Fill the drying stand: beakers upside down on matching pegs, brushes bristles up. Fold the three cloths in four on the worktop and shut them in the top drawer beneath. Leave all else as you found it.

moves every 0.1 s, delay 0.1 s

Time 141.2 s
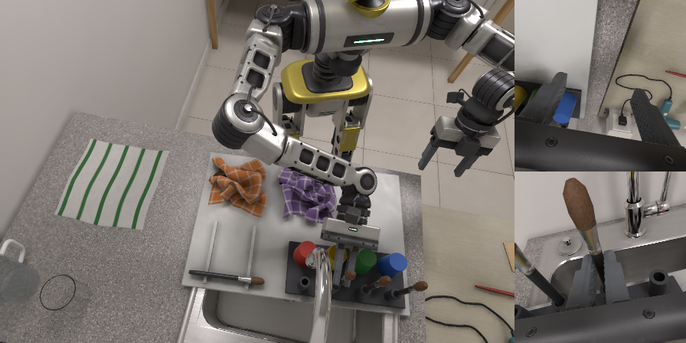C562 R547678279480536409402499521010e494631348 L609666340494596474598500478072e674639380

R500500500500501500522
hold
R500500500500500500500
hold
hold
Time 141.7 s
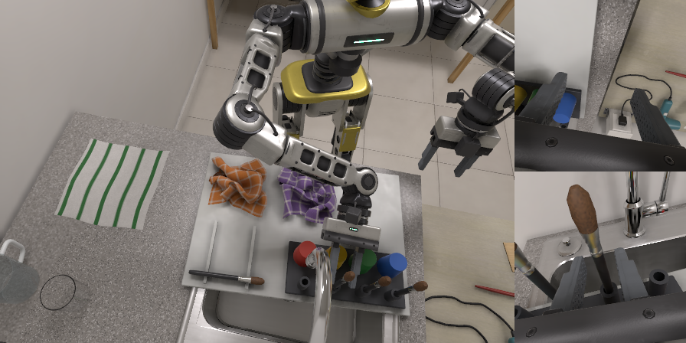C562 R547678279479536409402500522032e494631348 L609666340494596474598500478072e674639380

hold
hold
hold
R501499502
R502498506
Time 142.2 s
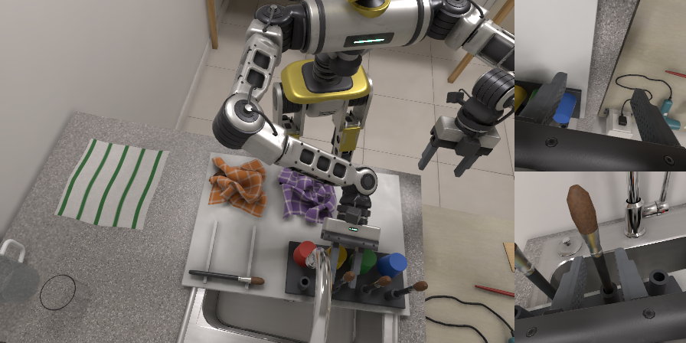C562 R547678279479536409402499522032e494631348 L609666340494596474598500478072e674639380

R503496510
R504494515
R503493519501499500500
R501493522502498501500e495491503
R495493525504497503500e488487506
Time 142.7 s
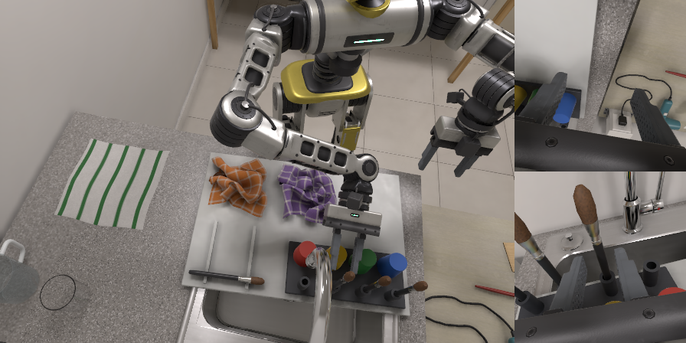C562 R548674288481537409402499520032e492628349 L609666340494596474598500478072e674639380

R490493528506495504500
R485493530509493505500
R482494530510492506500
R480495528510491506500
R479497524511491507500
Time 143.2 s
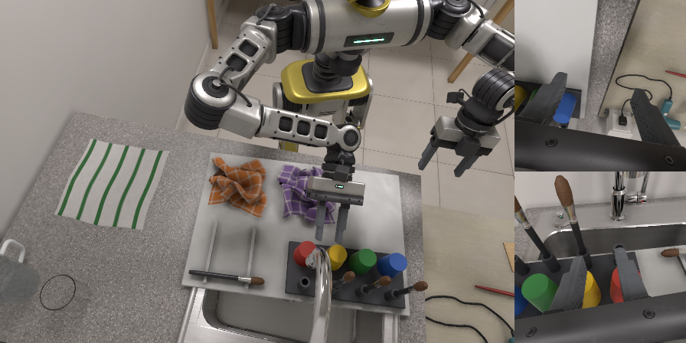C562 R539671303488548413401486506032e477622356 L609666340494596474598500478072e674639380

R477499517511491507500e469489526
R476502511511491507500
R475503507512491507500
R474504505512491507500
R473504504512490507500
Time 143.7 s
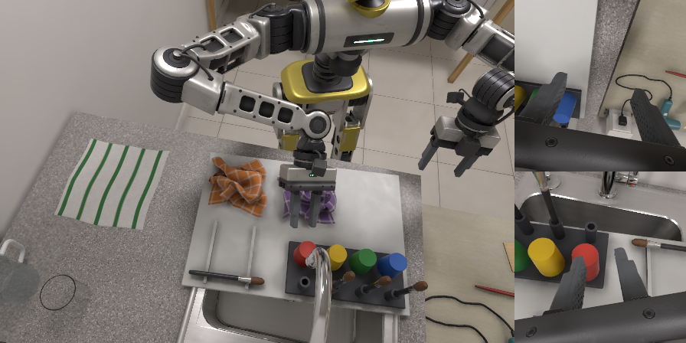C562 R526672309495564424405473484032e461620370 L609666340494596474598500478072e674639380

R473504503511490507500
R474504503511490507500
R474505504512490507500
R473504504512490507500
R473504504511490507500
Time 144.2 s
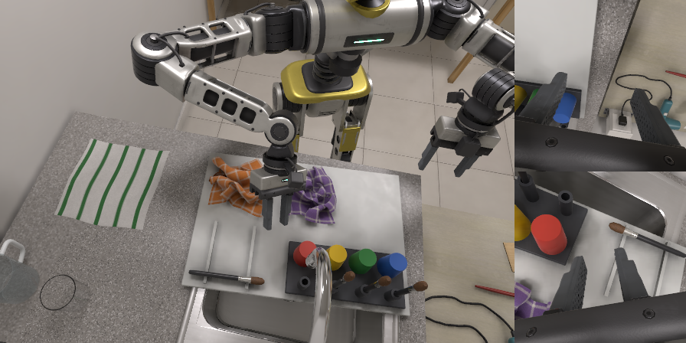C562 R511674310498578438414467461032e451623382 L609666340494596474598500478072e674639380

R473504505511491508500e493502513
R473504505511491508500e495499511
R474503504512490507500
R475504503512490507500
R478505499511490507500
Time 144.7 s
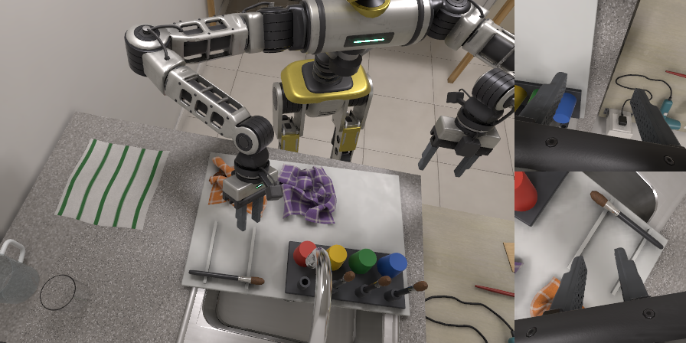C562 R497676312496589455428466439032e448623387 L609666340494596474598500478072e674639380

R481507496511490507500
R486508492512490507500
R490509488512490507500
R492510485511490508500
R492510485511490508500
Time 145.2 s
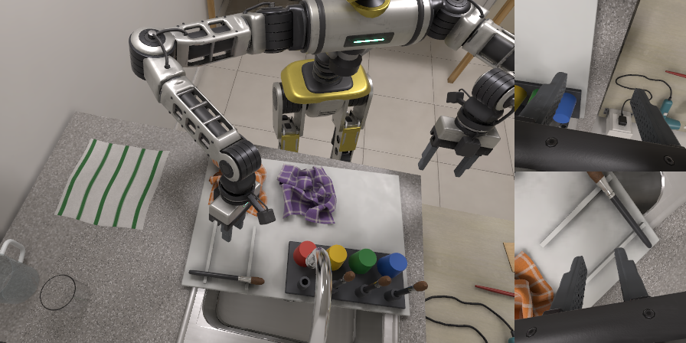C562 R490681306490596473446472421032e453620379 L609666340494596474598500478072e674639380

R492511485511490507500e516500476
R492511485511490507500e517503476
R491510485511491507500
R492509485511491507497
R492509485511490507497
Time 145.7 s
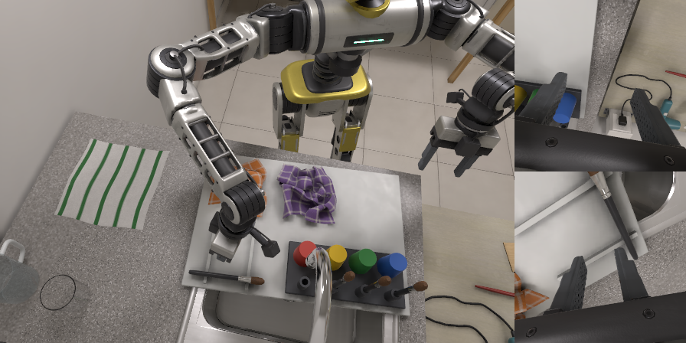C562 R485686298479597490465483408031e464620366 L609666340494596474598500478072e674639380

R492510485511490507500
R492510485510491507500
R494511486510492506500
R497512489508493505500
R500514492505495504500
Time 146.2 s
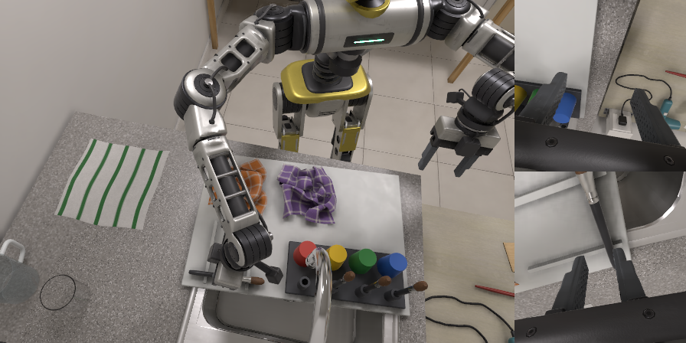C562 R483692290468595504482498402029e479625355 L609666340494596474598500478072e674639380

R503516495502497502500
R505517497
R505516498
R504514498
R502511499
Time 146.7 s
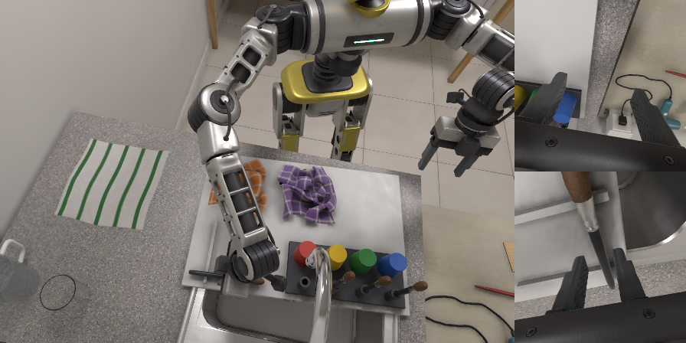C562 R485701289466594505485500401029e483630352 L609666340494596474598500478072e674639380

R501508500
R500505500
R500503500
R500502500
hold
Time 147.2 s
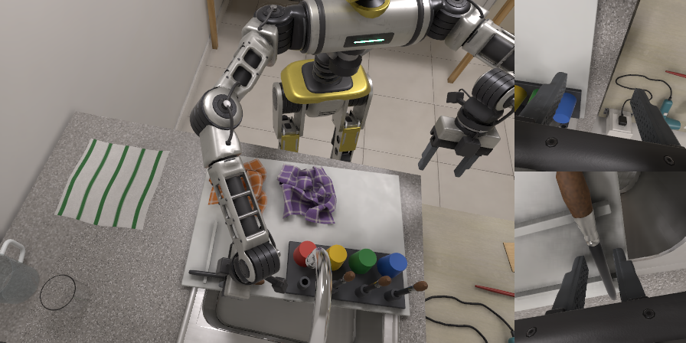C562 R485703289466594505485499401029e483631352 L609666340494596474598500478072e674639380

hold
hold
R500500500500500500493
hold
R500500500500500500493
hold
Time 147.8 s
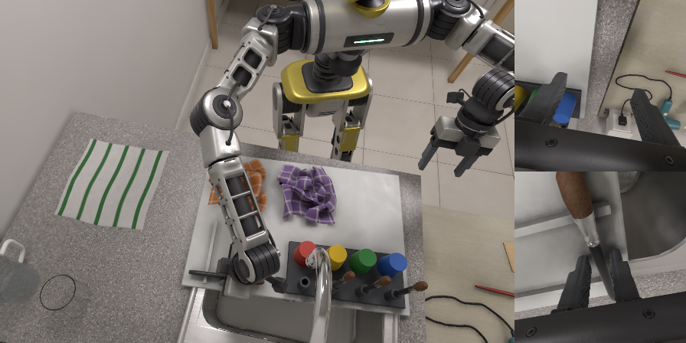C562 R485704289466594505485499401015e483631352 L609666340494596474598500478072e674639380

R500500500500500500494
hold
R500500500500500500497
hold
R500500500500500500497
R500500500500500500497
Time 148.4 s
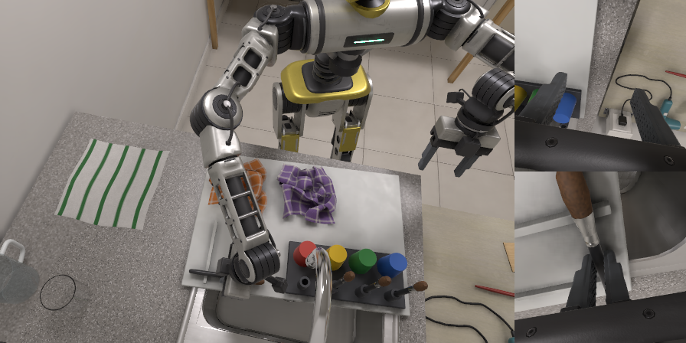C562 R485704289466594505485499401011e483631352 L609666340494596474598500478072e674639380

R500500500500500500497
R500500500500500500497
R500500500500500500497
R500498500500500500497
R499496501500500500497
R497492501500500500497
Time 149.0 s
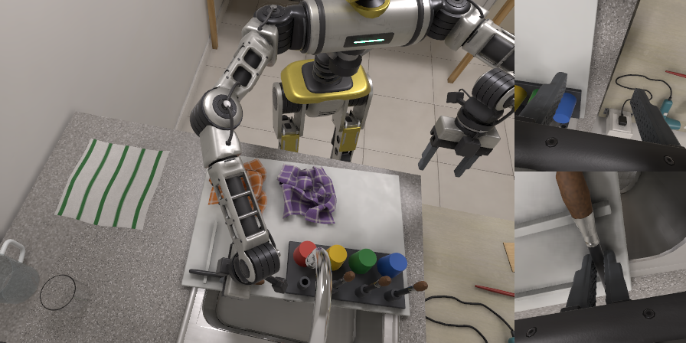C562 R485703289466594505485499401011e483631352 L609666340494596474598500478072e674639380

R495487502500500500497
R495482503500501500497
R496480506499501499497
R498480509496503498497
R501482511493505497497
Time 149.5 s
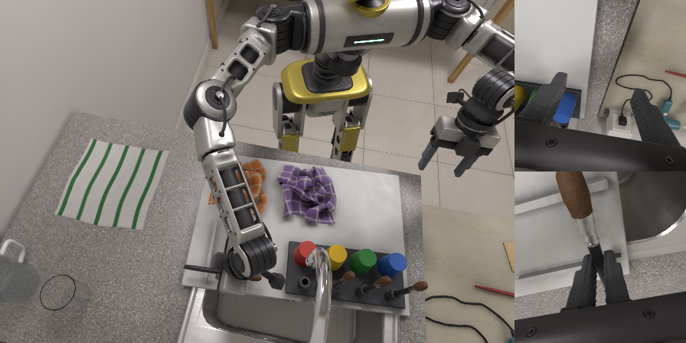C562 R483695291467594504483498401011e477625356 L609666340494596474598500478072e674639380

R505484514491506496497
R509485517489507495497e474486525
R510485519487509495497
R510485519487509495497
R510486518487509494497
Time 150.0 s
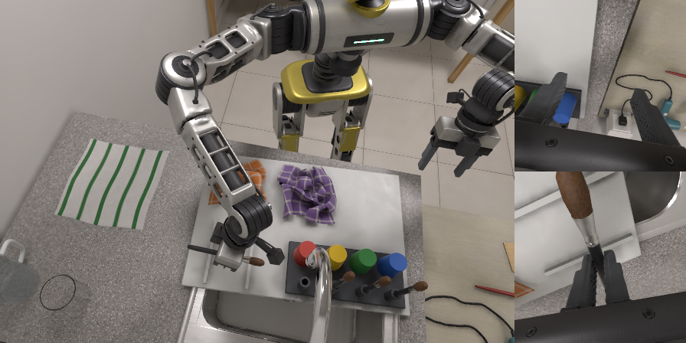C562 R486686299475596488469481407011e463619368 L609666340494597475598500478072e674639380

R510486518487509494497
R510485519487509494497
R510484519487509494497
R510485518487509494497
R510485518487508495497
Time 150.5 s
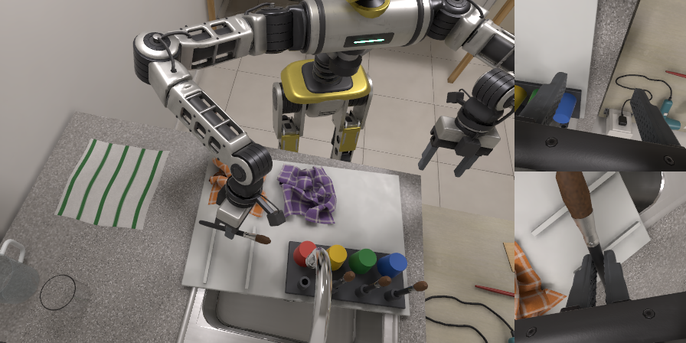C562 R491678310483593468451464420011e451621382 L609666340494597475598500478072e674639380

R510486516487508495497
R512487513488509494497
R515489507488509494497
R518491502487509494497
R521494499487509494497
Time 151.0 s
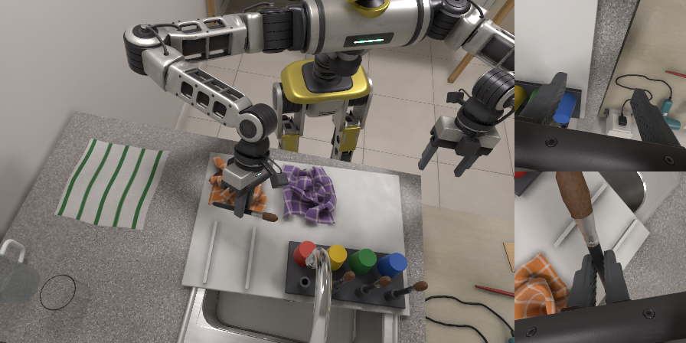C562 R497670317487585449435454440011e447624389 L609666340494597474598500478072e674639380

R522495497487509495497e505493490
R522494495487508495497e508490487
R522494495487508495497
R521494496487509494497
R521494496487509494497
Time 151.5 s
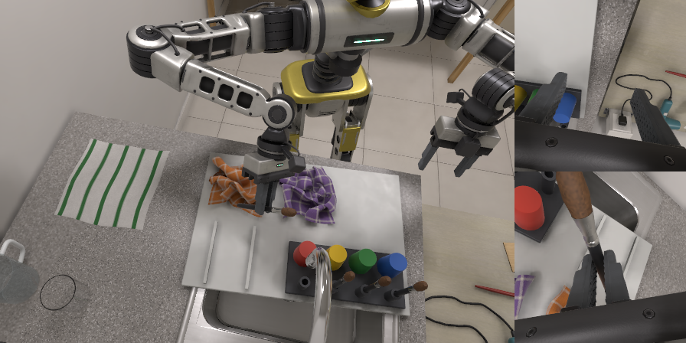C562 R509667316486572432422450463011e452620381 L609666340494596474598500478072e674639380

R522494496487509494497
R522494496487509494497
R521494497487508494497
R521494497487509495497e525492473
R521494497487509495497e529492472
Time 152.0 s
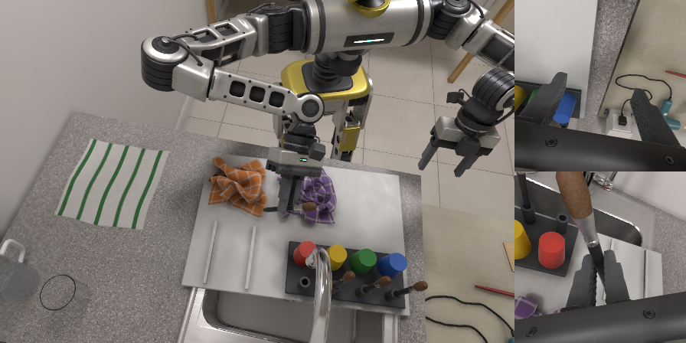C562 R521664314482556419412455489011e463616369 L609666340494596474598500478072e674639380

R521493496487509494497e530494474
R520494495487508494497e530498476
R519494493487508495497e529501477
R517496489489507495497e530502480
R514498484490507496497e528497484
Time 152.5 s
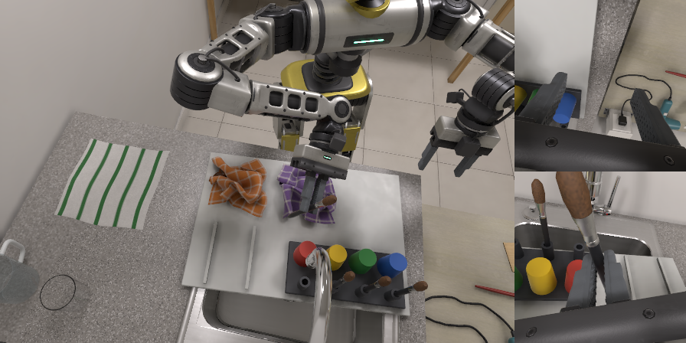C562 R532661312473538412407465513011e480615357 L609666340494596474598500478072e674639380

R511499478491506497497e524495488
R509500474493505497497e520501490
R507501472493504497497e516506491
R506503473494504497497e515509491
R505504475495503498497e512507493
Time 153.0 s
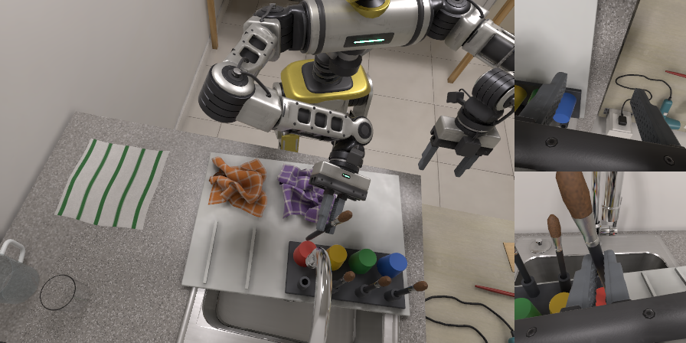C562 R538661299466527410407474527011e492617351 L609666340494596474598500478072e674639380

R502504479496502498497
R499506483498501499497
R496507486499500500497
R495508488499500500497
R494508489500500500497
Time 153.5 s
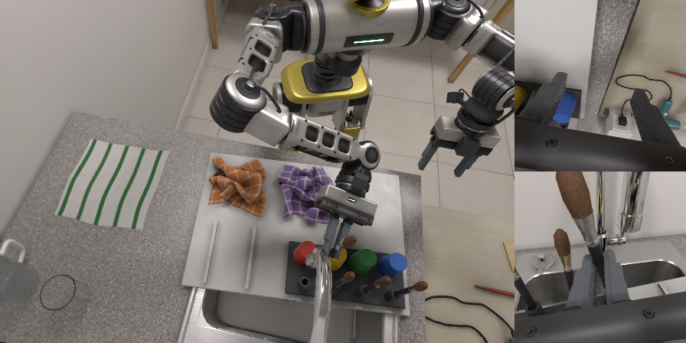C562 R538664289464524410407478531011e494620350 L609666340494596474598500478072e674639380

R495508490501500500497
R495506490500500500497
R496505492500499500497
R497505494500500500497
R498504495500500500497
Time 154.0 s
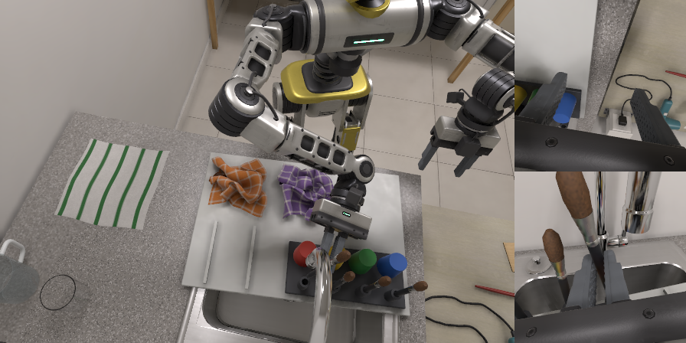C562 R536667284464524410407478531011e493622350 L609666340494596474598500478072e674639380

R499503497500500500497
R499501498500500500497
R499500499500500500497
R500500500500500500497
R500500500500500500497
